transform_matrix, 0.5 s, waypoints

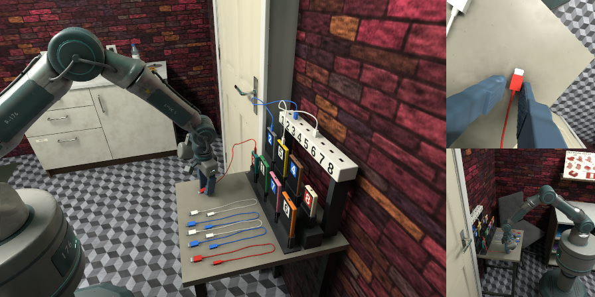R 615 132 753, -5 12 -99, -33 93 13, 23. Base. Camera 559 -602 1360, 15 84 -52, 97 -22 -6
matrix: -0.941 -0.335 -0.053 0.615 -0.339 0.933 0.122 0.132 0.009 0.133 -0.991 0.753; gripper: 0.023
base: 0.000 0.000 0.000

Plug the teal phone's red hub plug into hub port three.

matrix: -0.941 -0.334 -0.053 0.616 -0.338 0.933 0.122 0.129 0.008 0.133 -0.991 0.749
